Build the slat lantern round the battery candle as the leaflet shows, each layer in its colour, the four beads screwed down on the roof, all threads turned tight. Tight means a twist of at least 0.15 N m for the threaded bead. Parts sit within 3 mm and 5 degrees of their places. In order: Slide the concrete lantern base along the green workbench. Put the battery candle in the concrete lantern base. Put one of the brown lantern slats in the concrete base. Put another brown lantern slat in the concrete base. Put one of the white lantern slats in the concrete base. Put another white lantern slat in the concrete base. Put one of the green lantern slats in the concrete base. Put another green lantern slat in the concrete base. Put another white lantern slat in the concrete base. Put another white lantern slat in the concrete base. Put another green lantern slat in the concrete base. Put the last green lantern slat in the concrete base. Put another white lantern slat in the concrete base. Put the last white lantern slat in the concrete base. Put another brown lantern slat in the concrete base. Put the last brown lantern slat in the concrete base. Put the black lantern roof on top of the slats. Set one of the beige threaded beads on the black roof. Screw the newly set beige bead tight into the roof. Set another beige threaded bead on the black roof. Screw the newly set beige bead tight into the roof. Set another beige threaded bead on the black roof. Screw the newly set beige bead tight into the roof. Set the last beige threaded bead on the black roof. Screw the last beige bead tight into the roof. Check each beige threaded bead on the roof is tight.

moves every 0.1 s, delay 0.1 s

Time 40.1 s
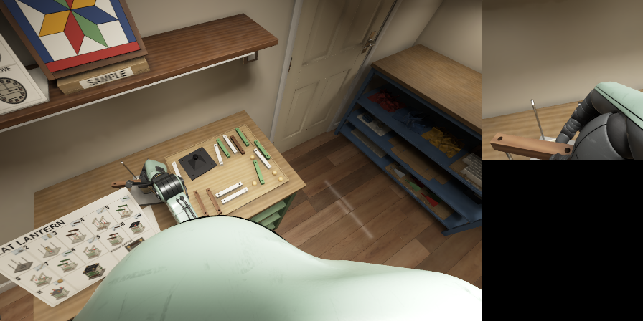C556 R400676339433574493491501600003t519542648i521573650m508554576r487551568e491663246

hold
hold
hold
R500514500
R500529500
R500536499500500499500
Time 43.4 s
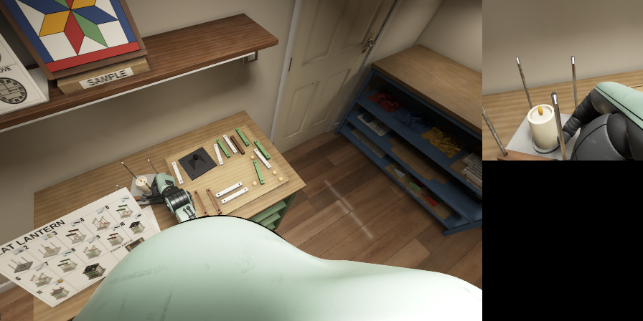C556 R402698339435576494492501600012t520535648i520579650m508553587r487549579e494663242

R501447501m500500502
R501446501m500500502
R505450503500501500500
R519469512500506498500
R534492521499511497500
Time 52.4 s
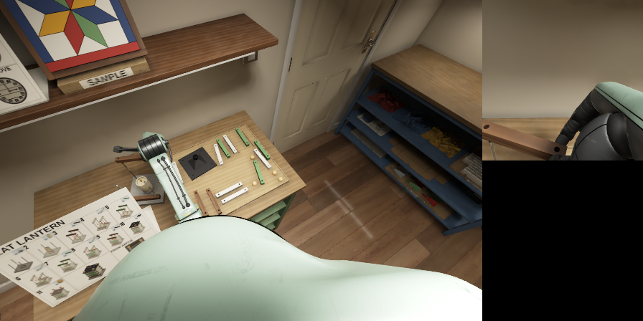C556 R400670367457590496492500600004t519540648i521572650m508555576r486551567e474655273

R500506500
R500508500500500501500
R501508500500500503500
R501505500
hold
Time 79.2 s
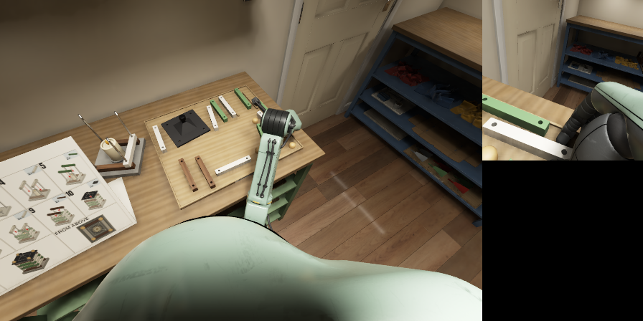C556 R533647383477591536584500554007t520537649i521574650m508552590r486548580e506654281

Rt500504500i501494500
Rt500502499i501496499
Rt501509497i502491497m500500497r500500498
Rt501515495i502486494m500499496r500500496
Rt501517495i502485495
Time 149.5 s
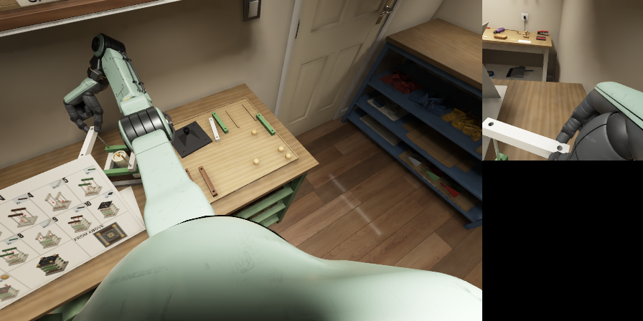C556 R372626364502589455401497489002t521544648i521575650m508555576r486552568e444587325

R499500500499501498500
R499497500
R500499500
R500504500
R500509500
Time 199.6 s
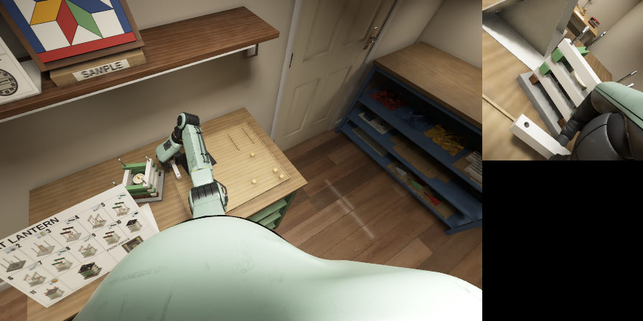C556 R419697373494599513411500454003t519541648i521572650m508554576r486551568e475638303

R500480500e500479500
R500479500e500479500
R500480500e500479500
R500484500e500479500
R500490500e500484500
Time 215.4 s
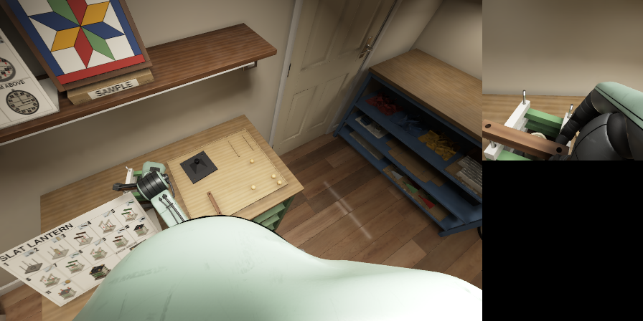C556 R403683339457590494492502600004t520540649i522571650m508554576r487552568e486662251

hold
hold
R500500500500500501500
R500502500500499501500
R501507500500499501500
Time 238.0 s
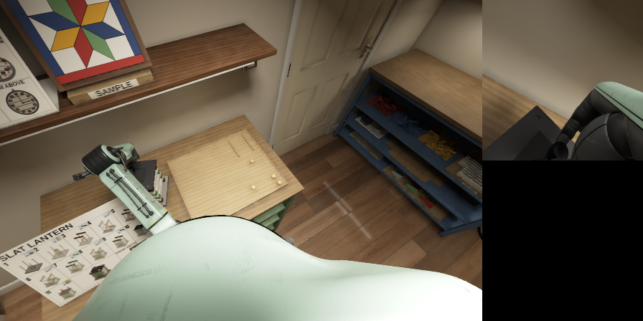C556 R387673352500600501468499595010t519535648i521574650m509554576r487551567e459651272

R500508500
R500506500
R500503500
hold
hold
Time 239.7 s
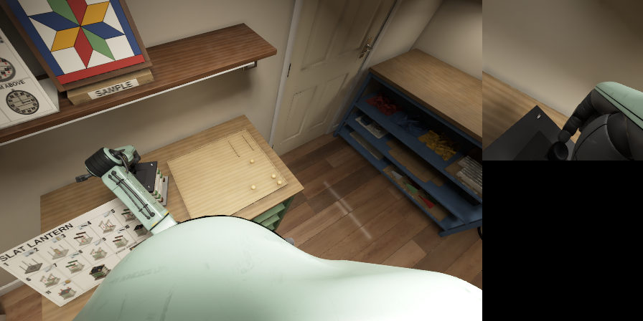C556 R387676352500600501468499595024t519526649i520585650m509553579r487549572e460651271

Rm499500507r500499506
Rm499500506r500500504
R500495500m500499505
R500486500m500500502r500500501
R500479500m500500502r500500501
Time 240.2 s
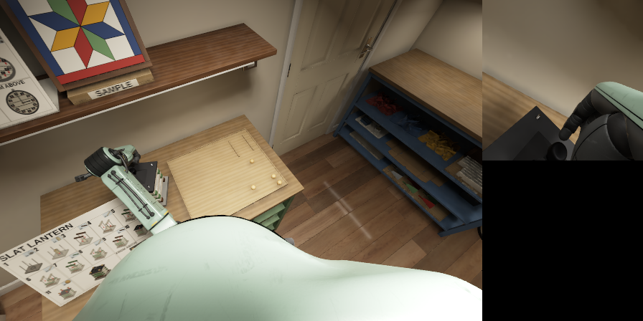C556 R387673352500600501468499595023t520527649i520586650m508552588r487548579e460651272

R500477500
R500483500
R500492500
hold
hold
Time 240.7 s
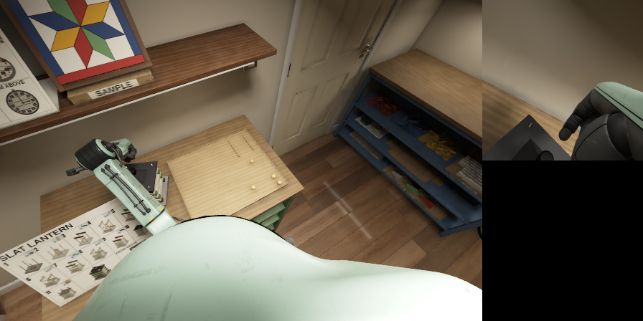C556 R387666352500600501468499595023t520527649i520586650m508552590r487548580e457649274

hold
Rt500499501i500502501m500500501
Rt500491502i501511502m499501510
Rt499477502i502524502m498517541
Rt500469499i505531499m499543554
Rt500472497i505523498m499568543
Rt500482497i508514497m502547517
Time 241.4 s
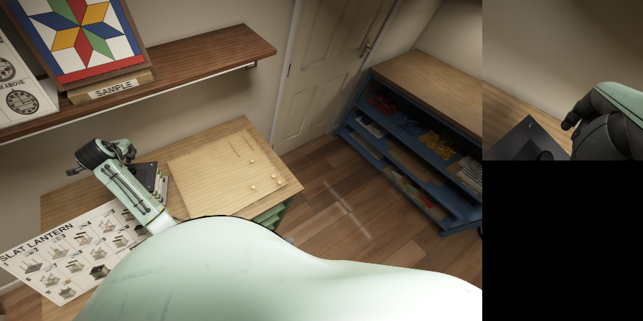C556 R387666352500600501468499595067t519504651i523611652m506570633r487548580e457649274

Rt500492498m502528501
Rm502512499
hold
hold
hold
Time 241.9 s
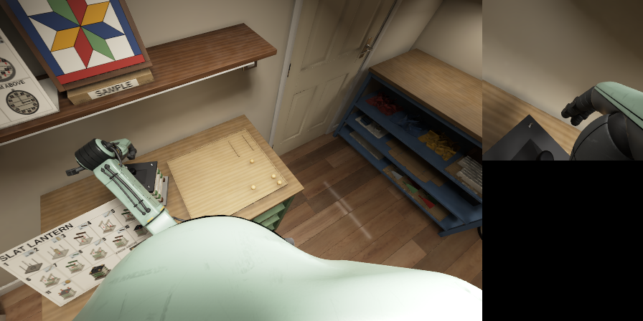C556 R387666352500600501468499595115t519487647i530625649m508625650r487548580e457649274

R510495500500501499500t500508501i500497501m500495500
R522492501500502500500t500511501i500493501m500492500
R532499501500502500500t500512501i500490501m500490501
R540511501500502500500t500511500i500490499m500490500
R544516502500503500500t500511500i500491499m500489500
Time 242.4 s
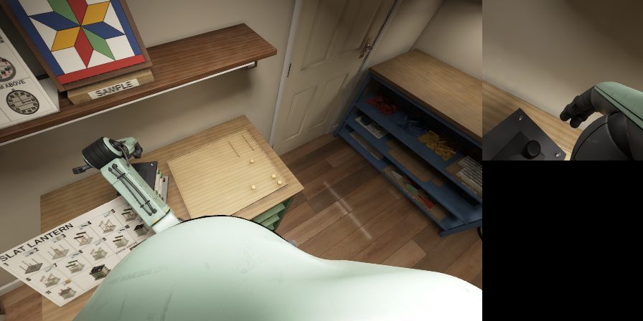C556 R395665352501600501470499595100t519498649i530617651m508618650r487548580e462651273

R545517502500503500500t500511500i500491500m500489500
R544518502500503500500t500511500i500491500m500489500
R544518502500503499500t500511500i500490500m500490500
R544517501499503499500t500510500i500489500m500490500
R545517501500503500500t500509500i500489500m500490500
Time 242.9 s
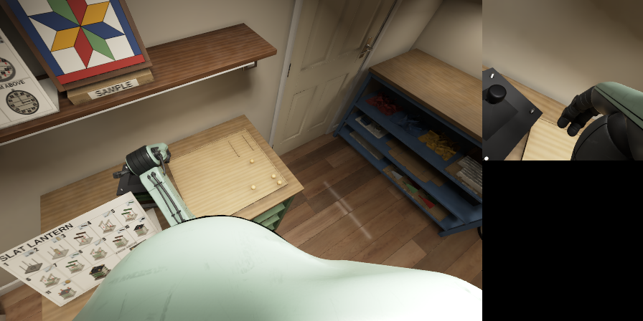C556 R423675353500600501476499597063t519517649i530600650m508599650r487548580e480659262

R545518502500503500500t500508500i500489500m500489500
R544518502500503499500t500508500i500490500m500489500
R544518502500503499500t500507500m500495500
R544517501500503499500t500503500i500495500m500495500
R544517501500503500500t500499500i500499500m500499500
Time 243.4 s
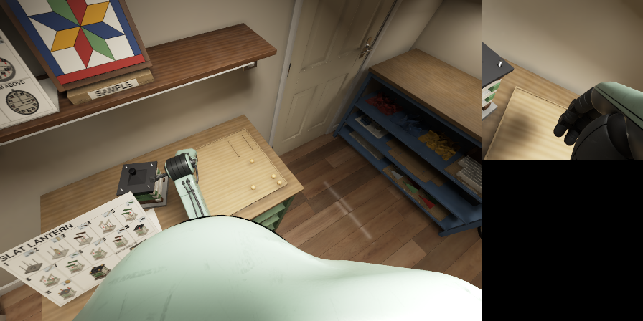C556 R445684354500600500480500598037t519529649i530585650m508584650r487548580e489662254

R544517502500503500500t500504499i500497499m500496499r500500499
R545518502500503499500t500501500i500499500m500498500r500501500
R544518501500503499500t500504499i500499500m500498499
R544517502501503500500t501510498i500495500m500496499r500500498
R544517502501503499500t500499500i500501500m500501500r500499500
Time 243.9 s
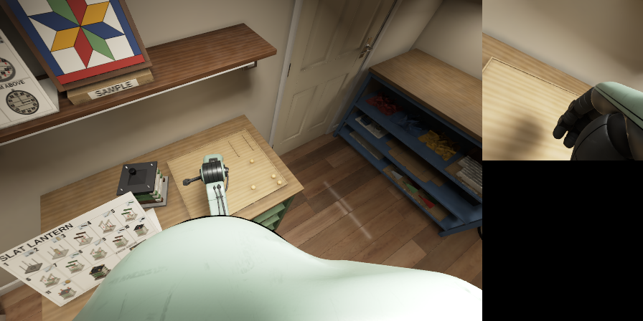C556 R472695355500600500486500599029t519533648i530582650m508580649r487549579e495663244

R544517501500503499500t500503500i500498500m500498500r500500499
R544517501500503500500t499495501i500501500m500502501r500500501
R544518502500503499500t500497501r500500501
R544518502500503499500
R544517502500503499500
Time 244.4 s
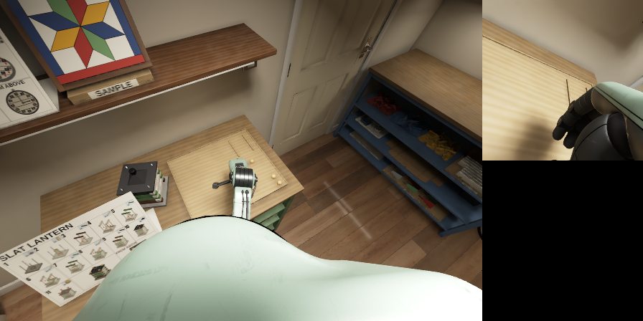C556 R497705356500600500491500600029t519532649i530580650m508580650r487548579e496663243

R541518501500503499500
R530522501
R518523501500501499500
R508514500
R502504500
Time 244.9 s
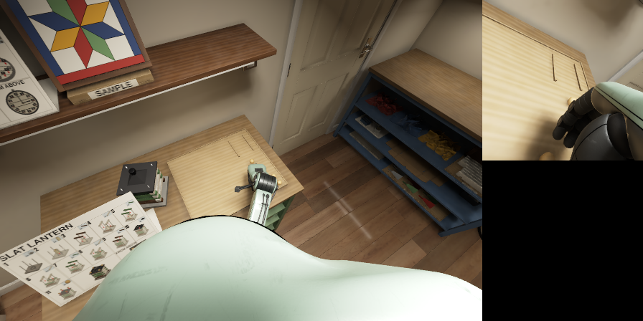C556 R514716357499600499495500600030t519532649i530580650m508581650r487548580e496663245

hold
hold
R500508500
R500516500
R499519501
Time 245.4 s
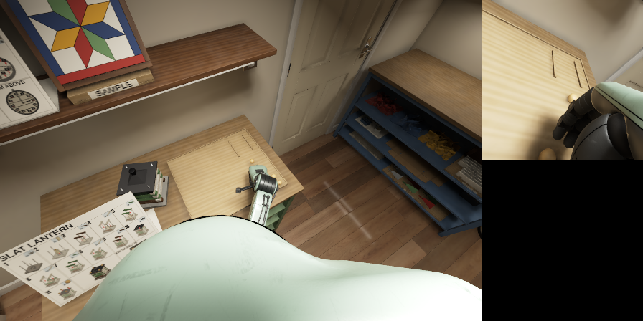C556 R514717357500600500495500600030t519532649i530580650m508581650r487548579e497663245

R499518501
R500510500501501500500
hold
R500500499
hold
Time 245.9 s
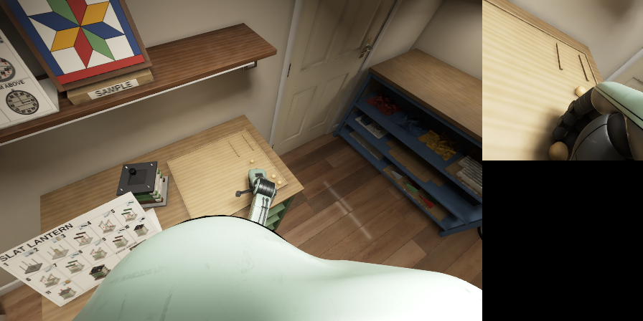C556 R514724357500600500496500600030t519532649i530580650m508581650r487548579e496663244

hold
hold
Rt500505500i500498500m500497500
Rt500506500i500496500m500495500
Rt500506500m500495500
Rt500505500i500496500m500495500
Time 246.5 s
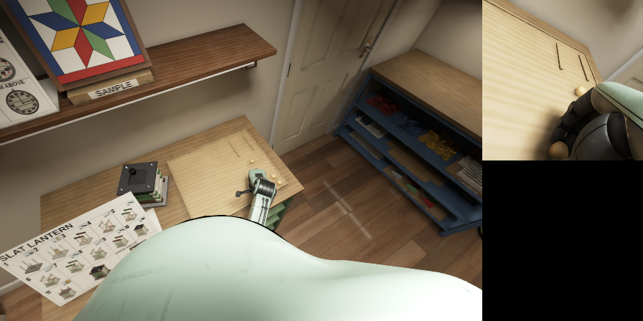C556 R514724357500600501496499600021t520537649i530577650m508576650r487548579e496663244

Rt500505500i500496500m500495500
Rt500499500i500496500m500499500
Rt500504499i500500499m500499499
Rt500508497i500499499m500497498r500500498
Rt501508498r500500496
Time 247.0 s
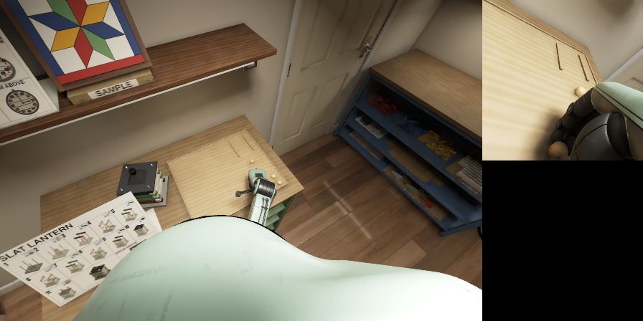C556 R514724357500600500496500600017t520539649i531576649m508574650r487548579e496663244

Rt500506499
R499491500500499500500t500505499i499497500r500500496
R496476501500498500500r500500497
R487467501500496500500r500501497
R475467502500491500500i500497499r500501497
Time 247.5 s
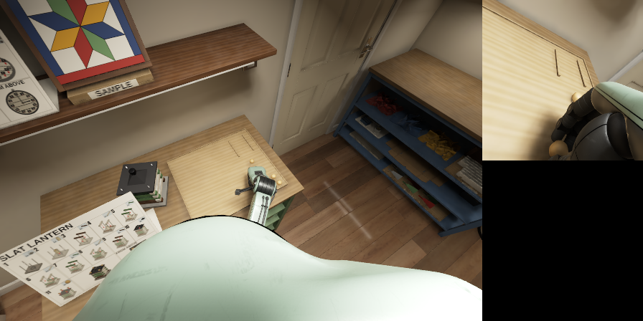C556 R513717357500600501494499600016t520540649i530576650m508574650r487548573e496663244

R463472503499487500500t501507498
R455479504499484500500m500496499r500501497
R451484505500483500500i499497499
R450485505500483501500r500501498
R450485505499482501500
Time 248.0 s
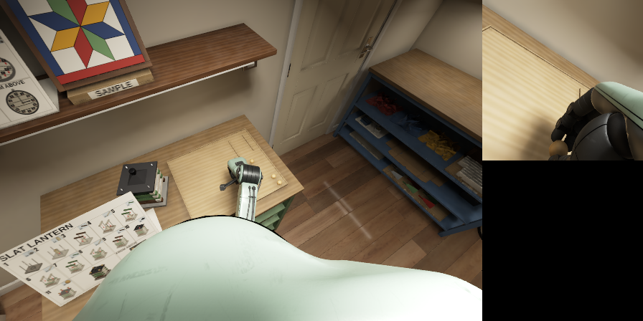C556 R487704359501600501464500593016t520540649i531575650m509574650r487550569e496662248

R450484505500482501500t500507498r500501499
R450485504500482501500
R450485505500482501500
R450485505499482501500
R449484504499482501500
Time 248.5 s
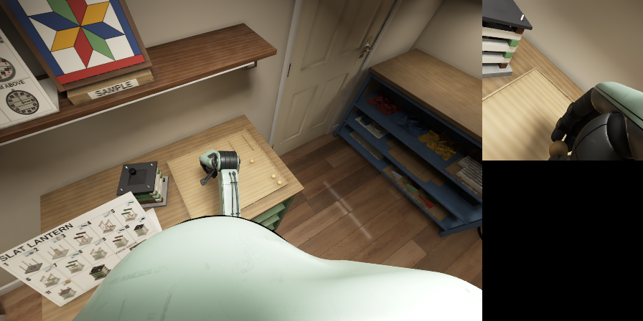C556 R460695362501600500435501576016t520540649i531575650m509574650r487551568e493661260

R449484505500483501500
R450485505500483501500
R450485504500482501500
R450484504500482501500
R450484505500483501500
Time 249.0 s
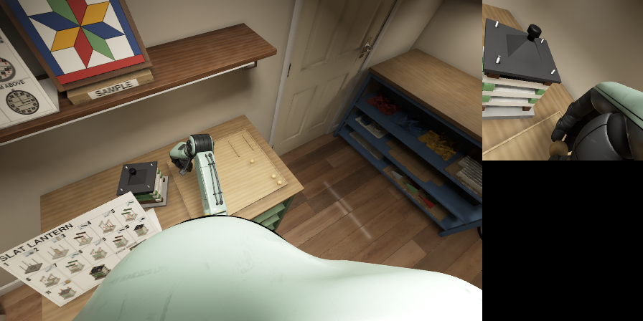C556 R432686364501600501413501550016t520540649i531575650m509574650r487551568e484656275

R450485505499483501500
R450485505499482501500
R450484504500482501500
R456488504500485501500
R465496503500488501500
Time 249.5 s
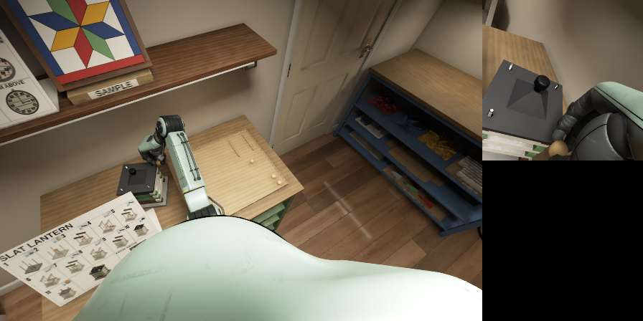C556 R407679366501600500402501522016t520540649i531575650m509574650r487551568e474648288

R477500502500492501500
R490500501
hold
hold
R501500500
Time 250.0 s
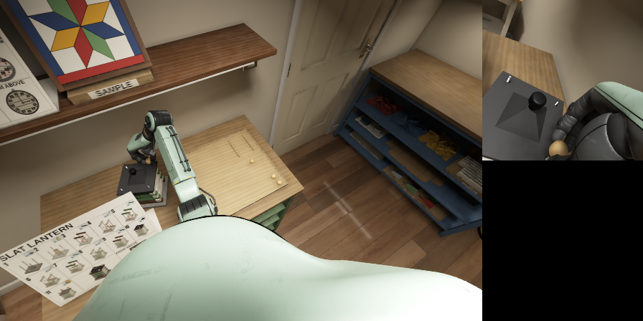C556 R399679367500600500401500512016t520540649i531575650m509574650r487551568e467643294

hold
R500501500
hold
hold
hold
R502502500500499500500
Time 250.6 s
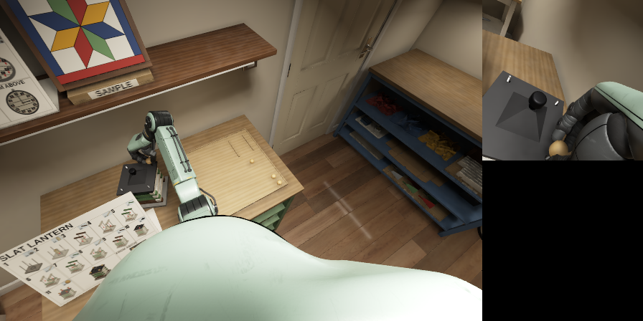C556 R399679367500600500401500512016t520540649i531575650m509574650r487551568e468643294

R503504500
R502504499
R500503499
R500502500
hold
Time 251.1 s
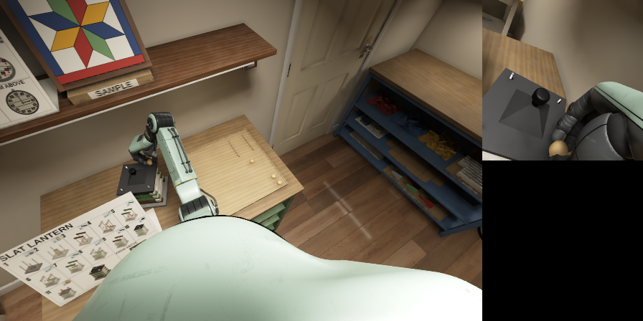C556 R400681367500600500401500511016t520540649i531575650m509574650r487551568e468643294

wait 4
R499499499
hold
hold
hold
R501502501
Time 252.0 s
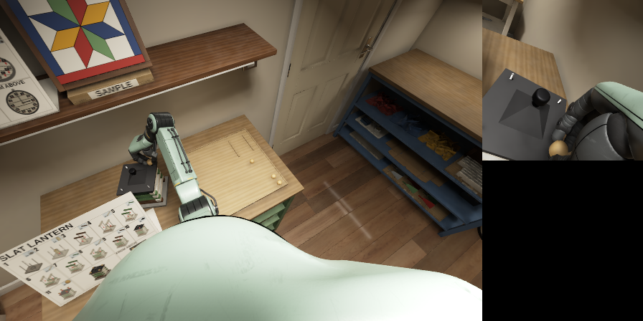C556 R399681366500600500401500511016t520540649i531575650m509574650r487551568e468643294

R500504501500500501500
R500505501
R500504500
hold
hold
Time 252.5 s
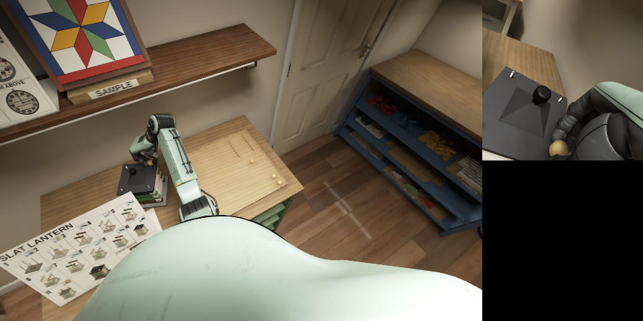C556 R399682367499600500401499511016t520540649i531576650m509574650r487551568e469644293

hold
hold
R501503500t500509497i499494498m499494497
R501506500500503499500t500511497i499493498
R500505500500516499500
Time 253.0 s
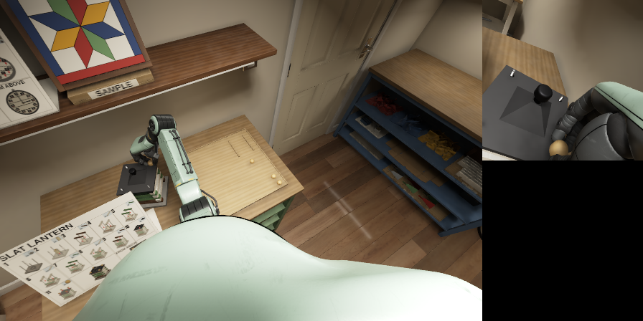C556 R400683367499600500401499512015t520540648i531575650m508574649r487551568e469644293

R500502499500530500500
R501500499501535500500
R500500500501535500500r500501499
R500501500500534500500
R500500500500533499500
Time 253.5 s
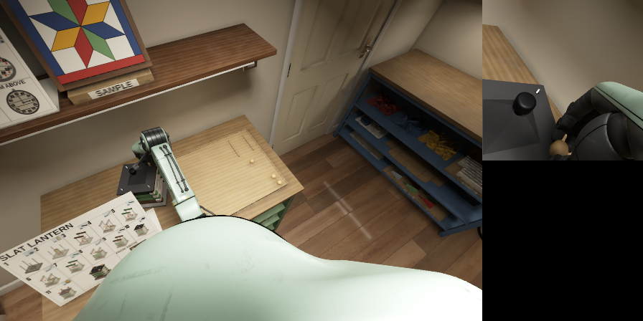C556 R399684367499600500427500568015t519541648i531575650m508573649r487552567e470651280

R500500501501533499500
R500500501501533500500
R500500501501533500500
R500500501500533499500
R500500501500534499500
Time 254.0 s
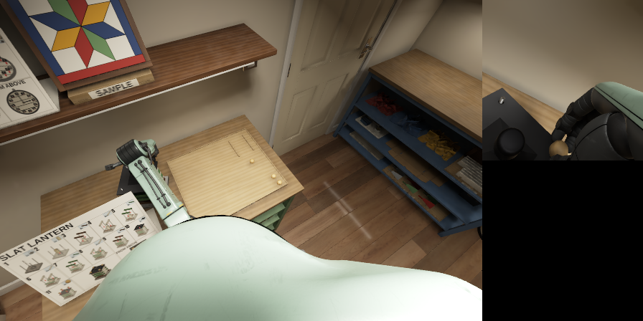C556 R399684366499600500483500598015t519540649i531575650m508573649r487552567e464651276

R500500501500536499500
R500500501500537499500
R500500501500538500500
R500500501500539500500
R500500502500539499500t502512496m500497499
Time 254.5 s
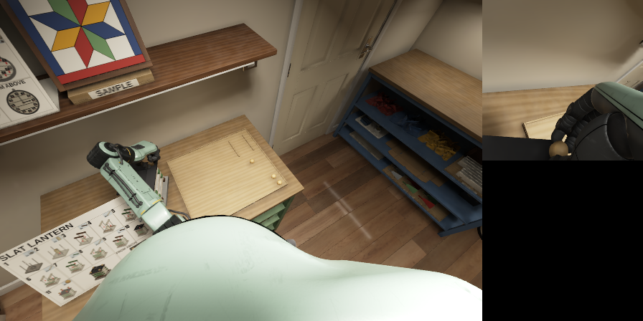C556 R399684366499600501553500585015t519539649i531574649m508572649r487552567e450642281

R500500502499537499500
R501499501499533500500
R501499502499531500500
R501499502499527500500
R501499501499523500500
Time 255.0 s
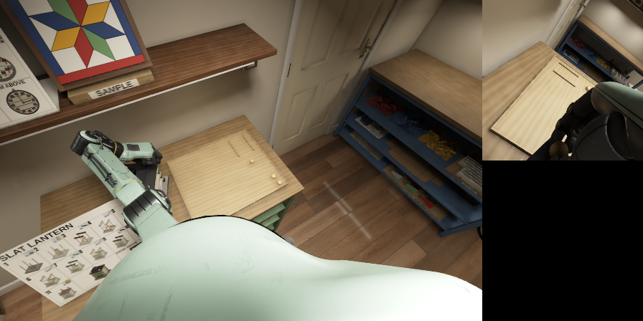C556 R398684367500600501591500542015t519539648i531573649m508572649r487552567e438628291

R501499501499520500500
R501499501499517500500
R501499501499510500500
hold
hold
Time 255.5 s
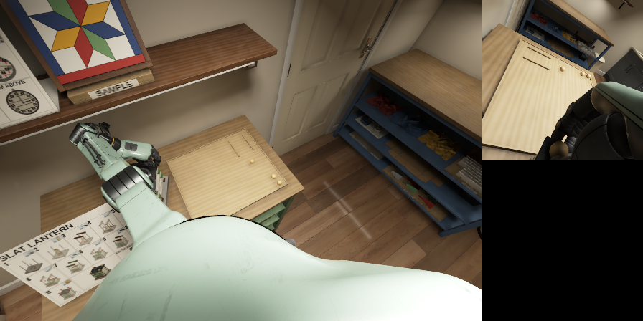C556 R398684367501600501599499514015t518539648i531573649m508572649r487552567e430612300

R502499501499499501500t503512497
R501499501499498501500t501505499i500498500m500499500
R501499501500496501500t499500500i500501500m500501500
R501500501500492500500t500499500
R501500500499485500500i500501500m500501500
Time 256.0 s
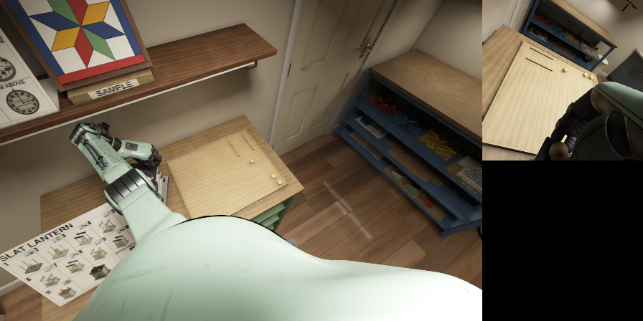C556 R399684367500600501598499519018t518537649i531574649m508573649r487552567e431614299

R500500500499480500500t501500499i500502500m500501500
R500500499500477500500t500500499i500503500m500502500
R500500499500474500500t500500499i500502500m500503500
R501501499500471500500i500501500
R501501499500468500500i500499500m500501500
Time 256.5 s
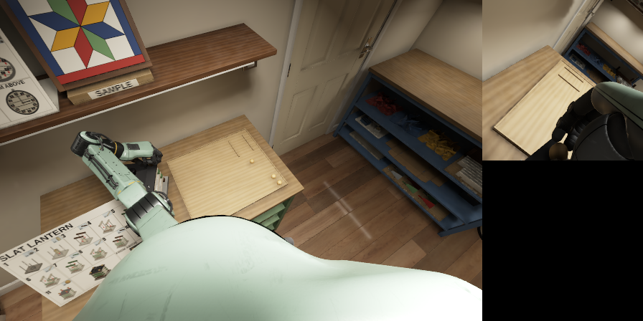C556 R398684367501600500581499558023t519535648i531577649m508576649r487552567e439630290

R501501499500465501500t499500500
R501501500500463501500t500499500r500499502
R501501500500462500500i500501500r500498504
R500500500501462500500
R500500500500463501500r500499503
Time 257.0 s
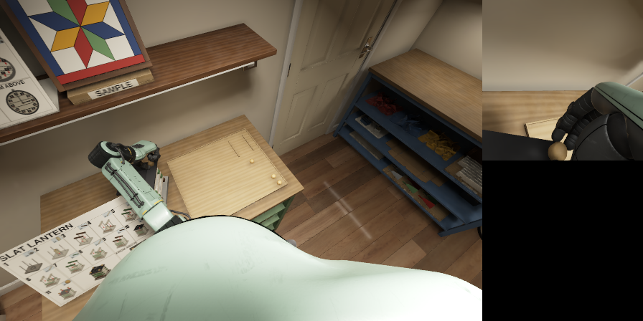C556 R399684366501600500525500597023t519534648i531576649m508577649r487551570e454646279

R500501500500464501500m500501500r500499505
R501501500500466501500i500501500r500499506
R501501500500467501500t501500501r500499506
R500500501499467501500
R500500500499466501500m501500500
